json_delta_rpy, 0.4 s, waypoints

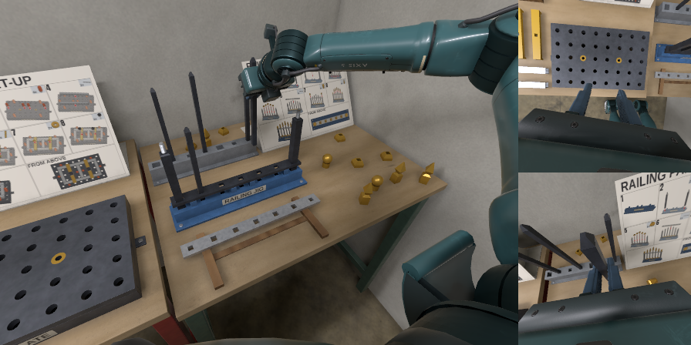R 647 -290 250, 77 0 -64, 0 -100 0, 12. L 387 273 313, 33 -6 -94, -17 -99 0, 45. Base. Head -27 41. Camera 105 -38 506, 67 -34 -66, -45 -89 0

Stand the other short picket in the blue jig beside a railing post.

{"right": {"position": {"x": -89.0, "y": -26.3, "z": -4.4}, "rotation": {"roll": 0.1, "pitch": 0.2, "yaw": 0.0}, "grip": 0.00}, "left": {"position": {"x": -0.3, "y": 0.1, "z": -0.1}}}
